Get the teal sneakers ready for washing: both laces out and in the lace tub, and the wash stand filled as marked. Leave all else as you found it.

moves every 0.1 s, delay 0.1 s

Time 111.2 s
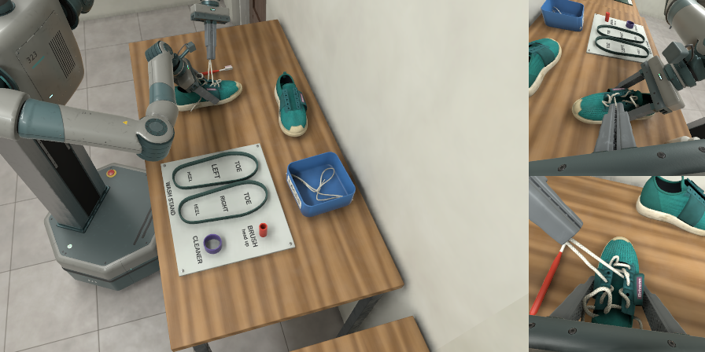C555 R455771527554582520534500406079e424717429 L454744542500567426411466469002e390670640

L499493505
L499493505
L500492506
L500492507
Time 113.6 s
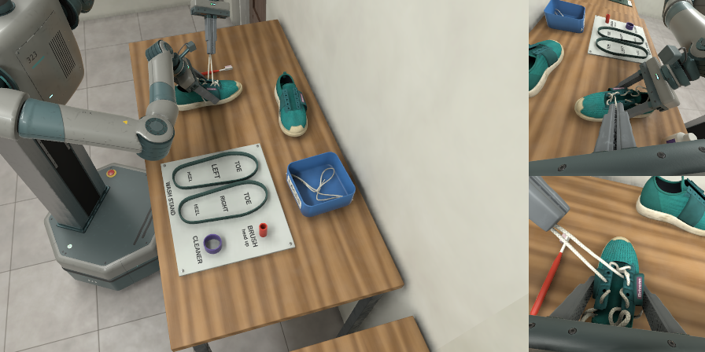C555 R455771527554582520534500406079e424717429 L455741545500567426411465469002e389665640

hold
hold
hold
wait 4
L500498493501502501500
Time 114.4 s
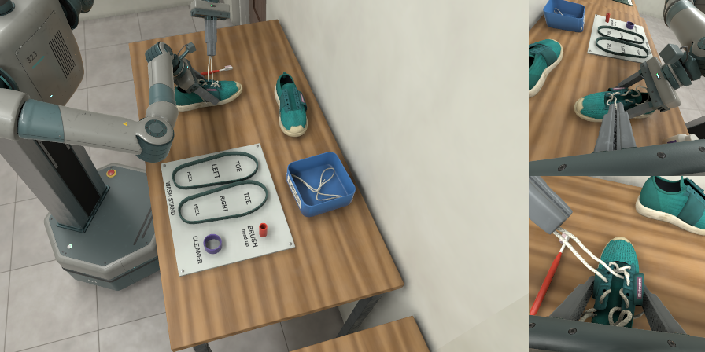C555 R455771527554582521534501406079e424717428 L455741544500567426411466469002e389666640

L503498489503502501500
L506497486504502502500e504593498
L510498487506501501500e510609488
L513498484506501501500e520603478
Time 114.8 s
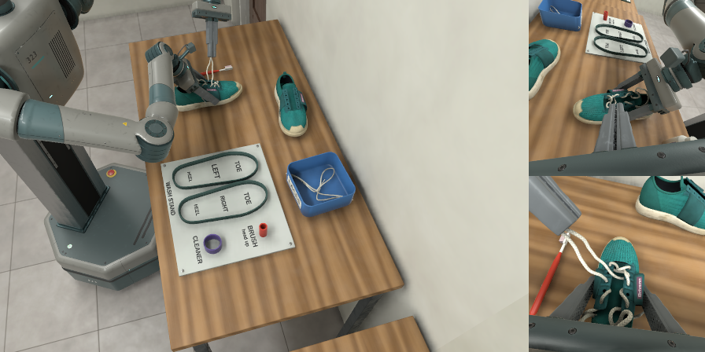C555 R455771527554582521534501406079e424717428 L455741542497569428411465470002e390679640

L514499480507501502500e531582470
L514500476507502502500e538562466
L515501471506502502500e541547464
L515504468505502501500
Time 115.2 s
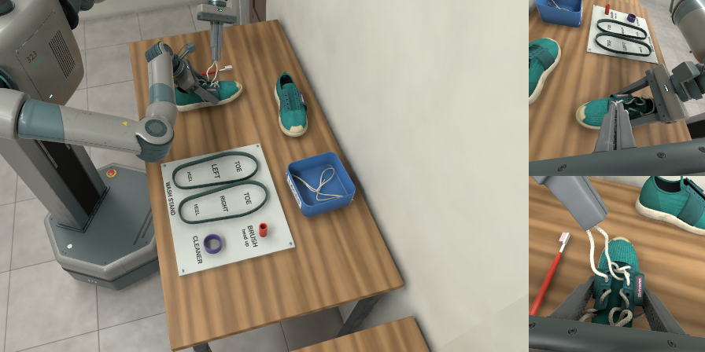C555 R455771527554582521534501406079e424717428 L460741536495574433412465469002e398708632

L515507466
L513510466502500500500
L512511467
L510511470501500500515
